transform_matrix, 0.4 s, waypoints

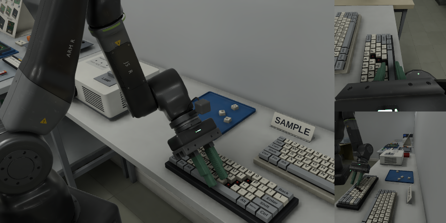R 296 -302 50, -28 -63 -73, -94 33 8, 26. Camera -225 -534 573, 72 47 -52, 49 -87 -10
matrix: -0.186 -0.942 -0.280 0.296 -0.709 0.326 -0.625 -0.302 0.680 0.082 -0.728 0.050; gripper: 0.026

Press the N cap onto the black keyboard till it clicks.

matrix: -0.180 -0.942 -0.285 0.300 -0.723 0.323 -0.611 -0.301 0.667 0.095 -0.739 0.060
